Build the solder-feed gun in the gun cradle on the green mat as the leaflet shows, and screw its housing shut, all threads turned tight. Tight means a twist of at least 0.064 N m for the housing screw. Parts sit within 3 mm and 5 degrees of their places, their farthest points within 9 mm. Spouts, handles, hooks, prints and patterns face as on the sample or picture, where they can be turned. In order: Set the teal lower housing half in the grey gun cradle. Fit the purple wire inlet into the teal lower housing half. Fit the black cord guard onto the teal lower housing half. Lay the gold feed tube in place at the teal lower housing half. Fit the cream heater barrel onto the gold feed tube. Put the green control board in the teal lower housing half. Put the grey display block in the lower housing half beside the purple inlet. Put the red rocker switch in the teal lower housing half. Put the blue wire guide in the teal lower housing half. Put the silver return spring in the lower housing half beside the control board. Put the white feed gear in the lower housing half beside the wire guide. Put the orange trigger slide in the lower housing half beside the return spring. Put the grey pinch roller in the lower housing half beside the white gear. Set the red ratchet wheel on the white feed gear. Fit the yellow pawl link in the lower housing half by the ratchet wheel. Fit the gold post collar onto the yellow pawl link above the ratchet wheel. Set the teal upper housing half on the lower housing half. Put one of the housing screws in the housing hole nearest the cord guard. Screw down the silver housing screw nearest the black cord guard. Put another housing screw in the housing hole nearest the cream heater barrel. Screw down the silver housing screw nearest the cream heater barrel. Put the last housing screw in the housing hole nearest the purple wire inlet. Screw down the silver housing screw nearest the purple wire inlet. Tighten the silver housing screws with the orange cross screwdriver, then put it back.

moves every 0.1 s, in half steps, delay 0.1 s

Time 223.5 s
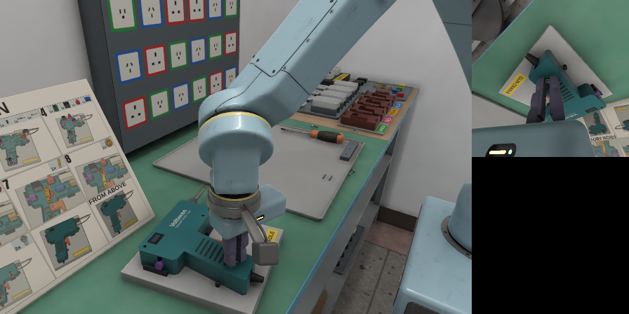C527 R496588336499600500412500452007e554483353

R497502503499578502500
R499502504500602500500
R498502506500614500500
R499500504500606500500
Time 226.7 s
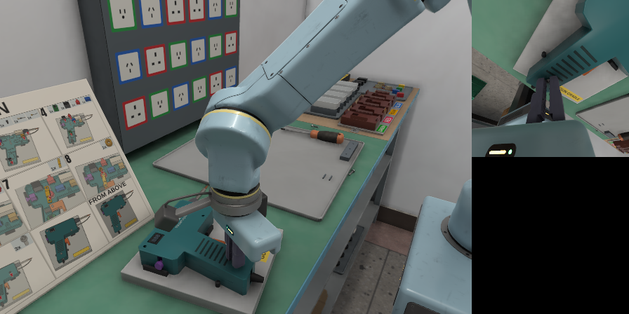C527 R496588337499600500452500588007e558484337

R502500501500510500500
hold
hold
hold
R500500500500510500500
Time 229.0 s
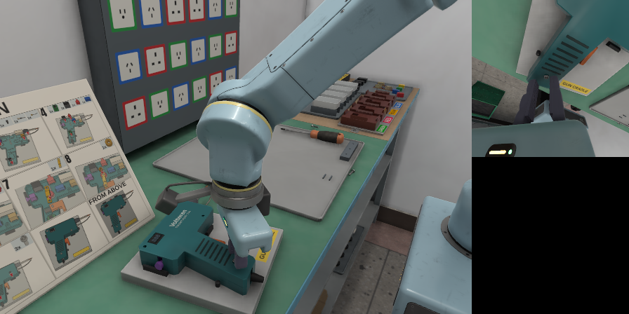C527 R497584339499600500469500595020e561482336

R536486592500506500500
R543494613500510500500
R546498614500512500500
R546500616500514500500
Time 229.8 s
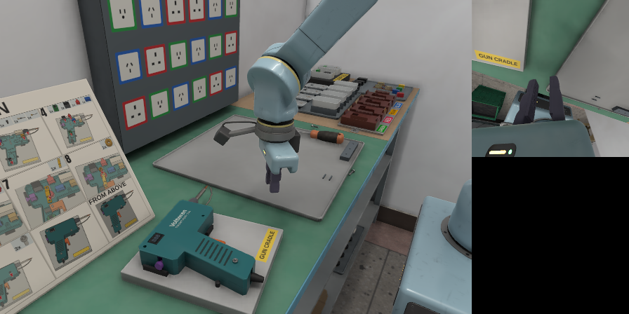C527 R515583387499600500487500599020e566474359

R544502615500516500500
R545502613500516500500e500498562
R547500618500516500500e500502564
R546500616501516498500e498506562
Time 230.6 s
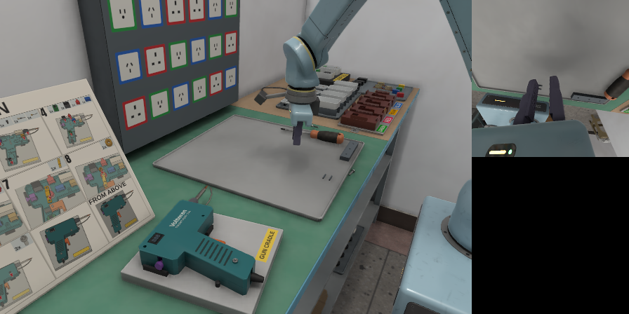C527 R535583438500600500511500599020e564476387

R544500615500516500500
R546500616500516500500
R545500618500516500500
R546500616502514501500
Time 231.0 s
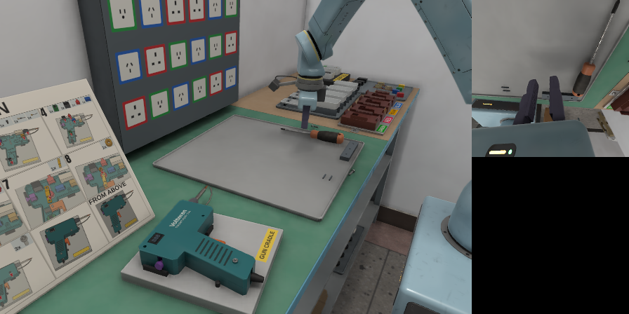C527 R544583463500600499523501597020e563482402

R547502618502514501500
R546504616500514500500
R545510613500514500500
R538536597500510500500
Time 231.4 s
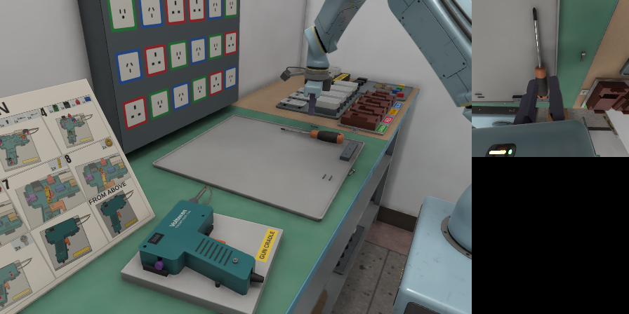C527 R554584488500600500533501594020e564491419

R533560579502506501500
R518564548502504501500
R506548522
R500526506
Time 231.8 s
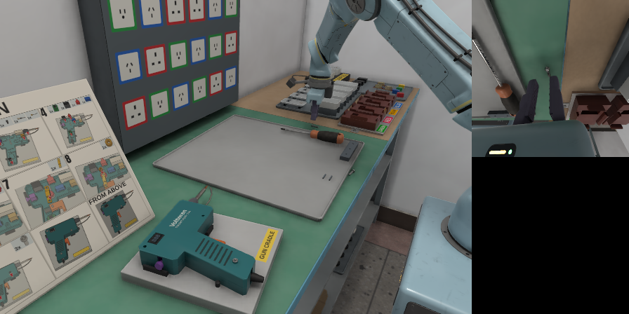C527 R559595500499600500536500593020e564502431

hold
R501500498
hold
R498502499500500500496
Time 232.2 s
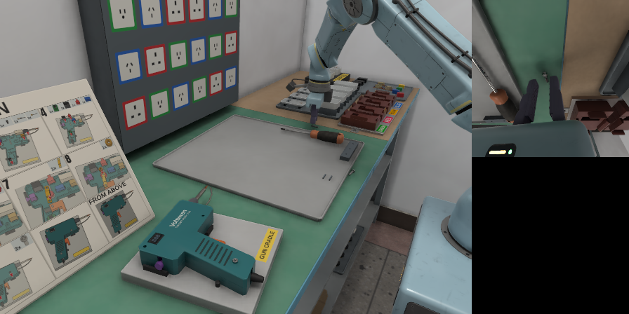C527 R559597500499600500536500593020e564502432

R494508498501500498500
R492514498
R493518496
R497520497
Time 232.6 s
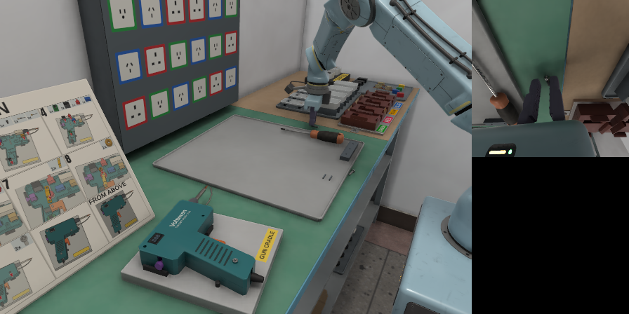C527 R558599500500600500536499593016e562504432

R499514498
hold
hold
R498500499500500500491
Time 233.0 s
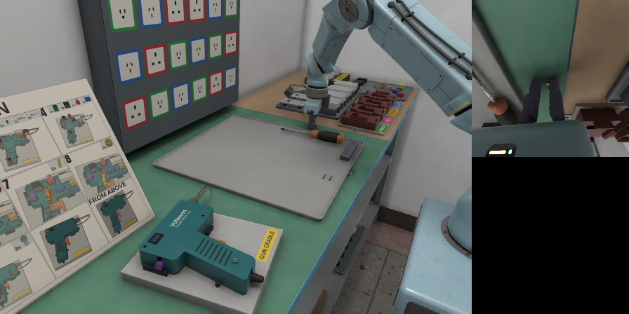C527 R557601500500600500536500593016e562505432

hold
R500500500
hold
hold
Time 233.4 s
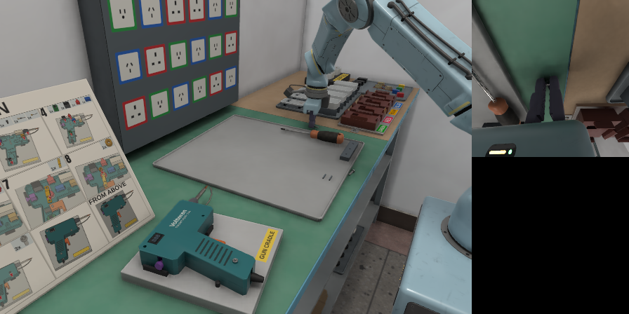C527 R557601500500600500536500593008e562505432

R500500500500500500497
hold
hold
R500480500
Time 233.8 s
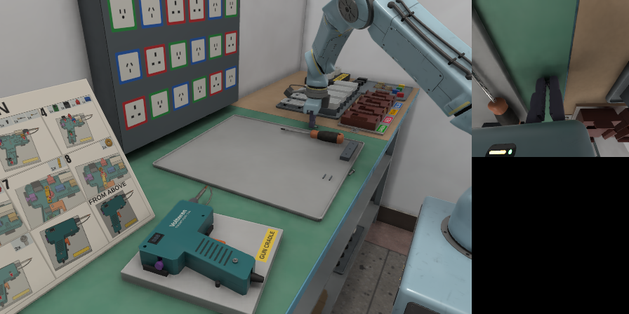C527 R557601500500600500536500593007e562505432

R499458498
R489432479
R477420453
R463440420
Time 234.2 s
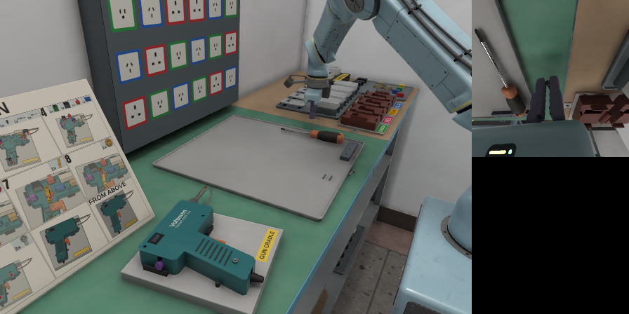C527 R554586492500600501536499593007e563496425

R453474397
R446496384e487456418
R444500382
R446500382
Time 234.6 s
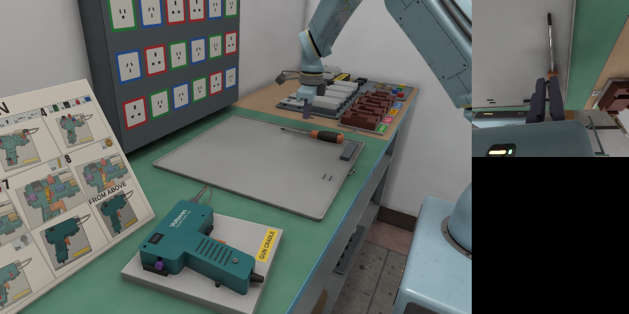C527 R544585471500600501536499593007e560486407

R446500384
R447500387
R451500396
R462500417
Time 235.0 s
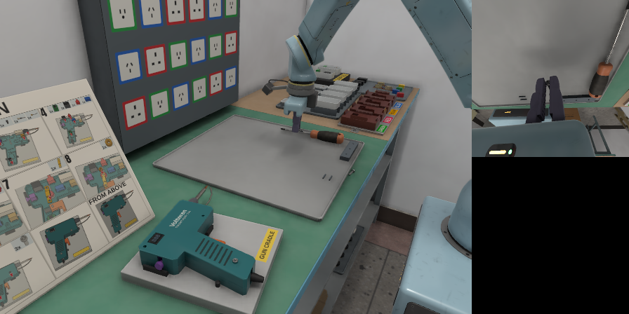C527 R533585447500600501536499593007e558481390

R475500446
R490500477
hold
R500500500
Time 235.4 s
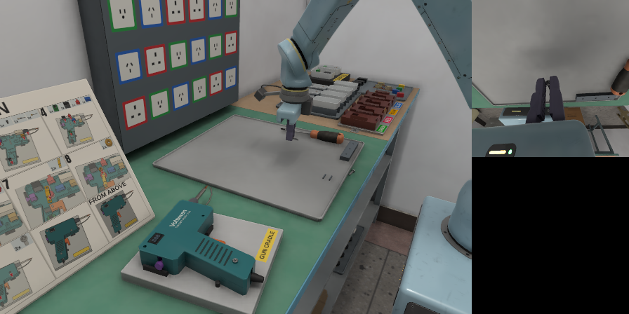C527 R530585439500600500536500593007e558480385

hold
B500501500
B500509500
B500523500
B500539500
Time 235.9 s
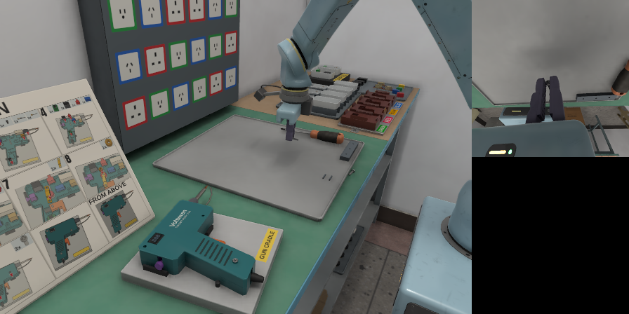C527 R528585436500600500536500593007e555480381

B500548500
B500552500
B500547500
B500535499
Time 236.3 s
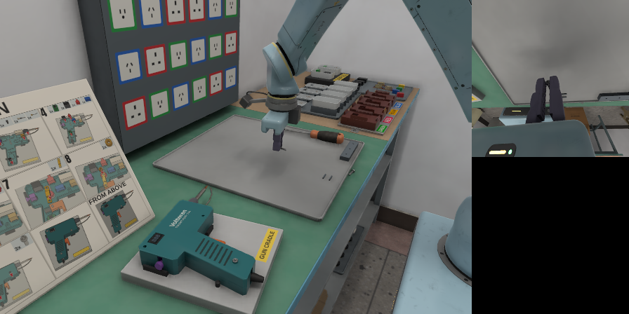C527 R518585420500600500536500593007e544480364

B500519499
hold
hold
hold
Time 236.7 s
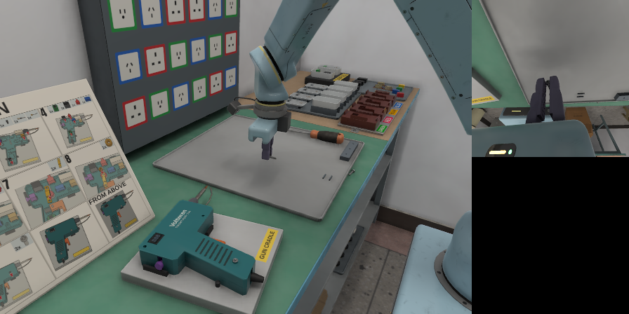C527 R514585414500600500536500593007e541480360

hold
hold
R496502482
R495504465500494500500
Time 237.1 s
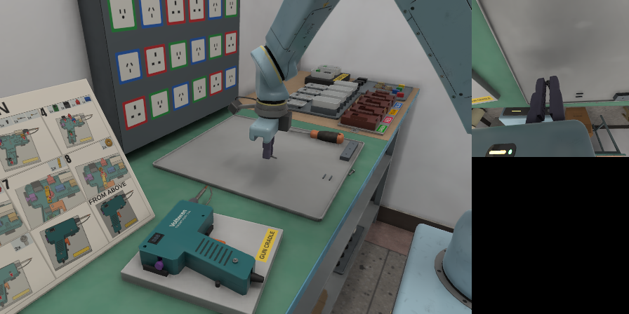C527 R514585414500600500536500593007e541480359

R492504459501464504500
R490504460502434509500
R492502467501418511500
R493502471499410512500
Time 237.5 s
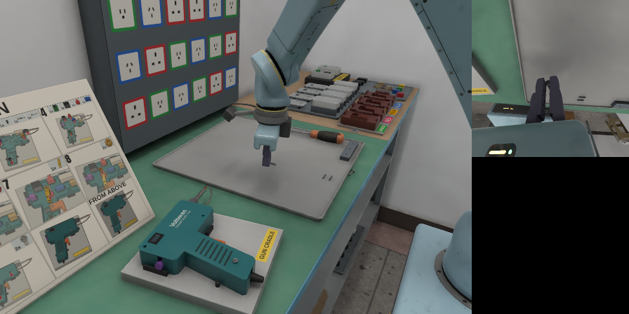C527 R512586405495600500496500600007e547476359

R494502476497410512500
R494502476495410511500
R495502474494410509500
R496502474492410508500
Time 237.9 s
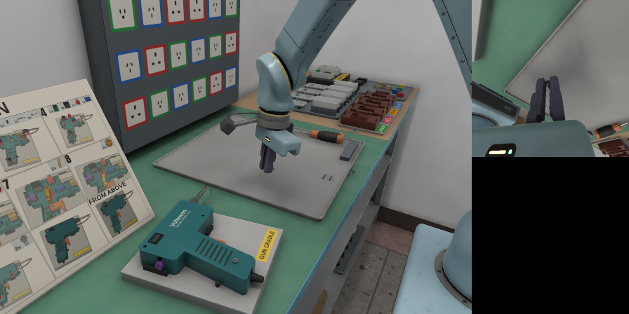C527 R511586400489599493440499580007e554474366

R496502474490410508500
R498502475490410506500
R499502473489410503500
R499502473487410501500
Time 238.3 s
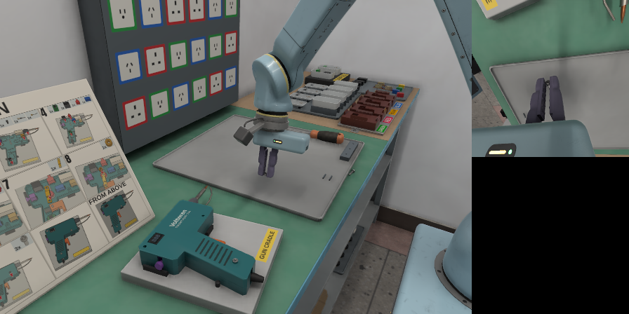C527 R511587394494598480403499525007e555475373

R500502477488410499500
R500504475488410497500
R502504476489410495500
R502502478489410495500
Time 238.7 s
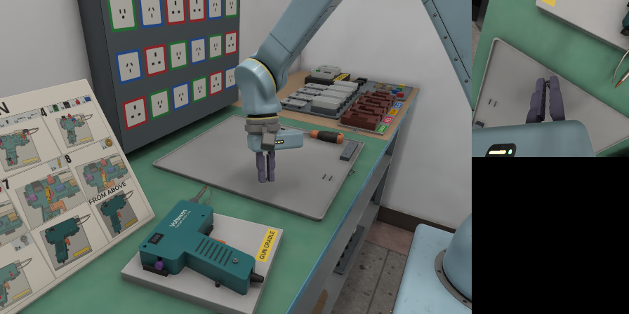C527 R511587388515595474412501452007e552478377

R501502480491410494500
R501502482492410492500
R501502480495410488500
R500504484497410489500
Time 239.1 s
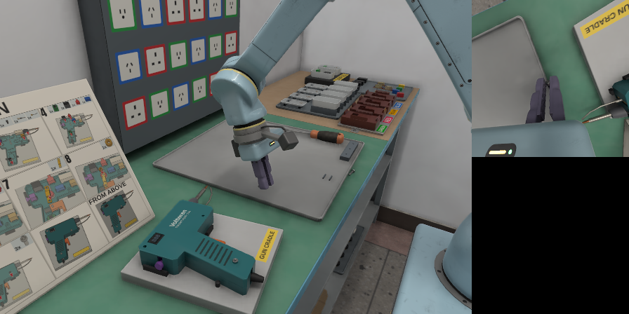C527 R511588384536592486462501407007e546481375

R498504483499410489500
R500506485499410487500
R498506485501410488500
R495508486505410489500
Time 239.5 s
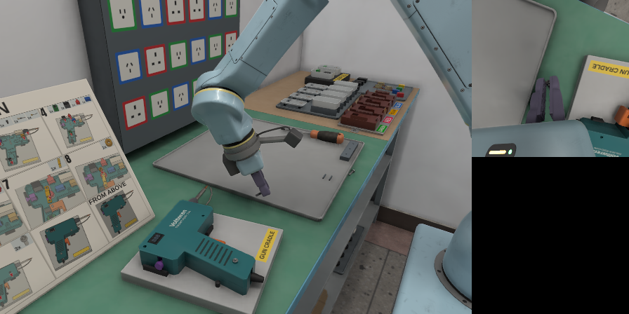C527 R511589381545588514529501404007e542482369

R493508488507410489500
R491510487509410490500
R491514487508414492500
R492520483507422496500
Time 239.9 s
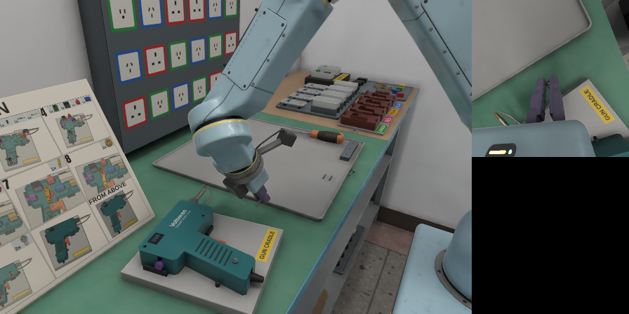C527 R509591379533584543577502436007e539482360

R492528483505448497500
R496530484504476499500
R498520491502492501500
R499506496
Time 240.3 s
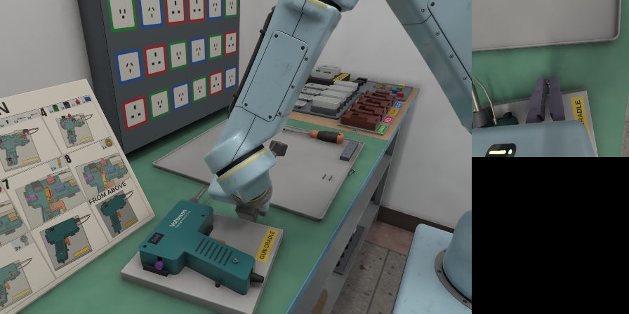C527 R508596375519582555594501466007e536483356

hold
hold
R499500496
R498498491
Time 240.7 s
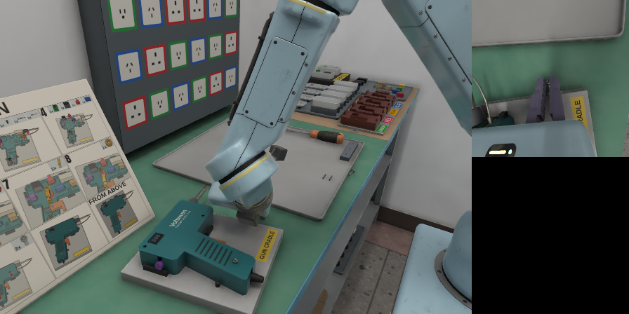C527 R508597375518582555594502466007e536483356

R497496489494500500500
R496494491487500503500
R496494491477500508500
R495492488465500514500
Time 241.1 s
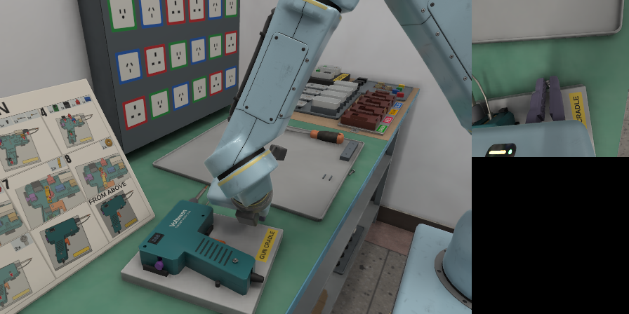C527 R507596373517585549594501465007e539481358

R497494489454500517500
R497494489449500520500
R496494491454500519500
R496492493459500516500
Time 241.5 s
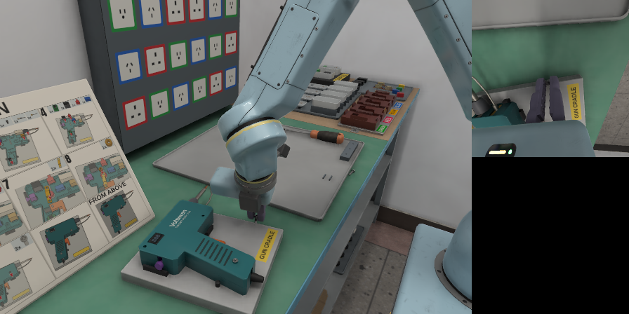C527 R506594371505599515594501466007e550477371

R497492497472500511500
R500488500486500507500
R501476498493498502500
R501464498498492499500
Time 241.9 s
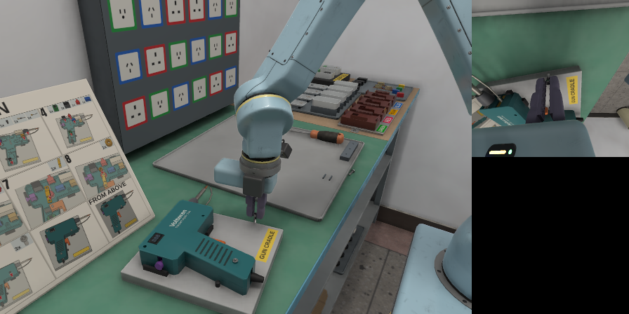C527 R506591370499600501594501466007e557476378

R496456501500466500500
R488454499500436500500
R476460496501416498500
R465472493501410498500
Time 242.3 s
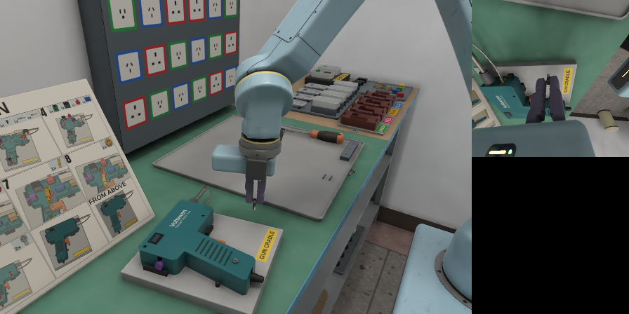C527 R504582370499600501600500506007e562474379

R455488492498408499500e481528540
R453500492498410499500
R451504489500410500500
R450502487500408500500
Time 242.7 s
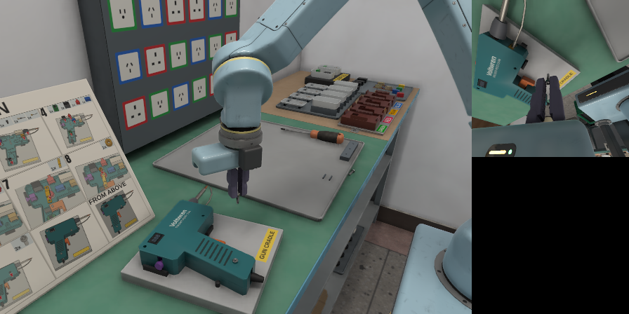C527 R495580368500600501579500562007e557481387

R455504490500414500500
R457508491500420500500
R463510492500444500500
R470512494500468500500
